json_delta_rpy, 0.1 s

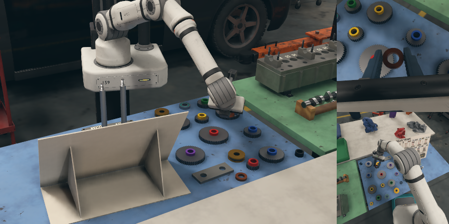R 548 353 136, -64 37 -67, 49 87 1, 36. Base. Camera 1887 -137 902, -86 18 -48, 19 98 2

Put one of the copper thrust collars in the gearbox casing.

{"arm": {"position": {"x": -2.3, "y": -25.3, "z": 12.8}, "rotation": {"roll": 0.0, "pitch": 0.0, "yaw": 2.3}, "grip": 0.19}}
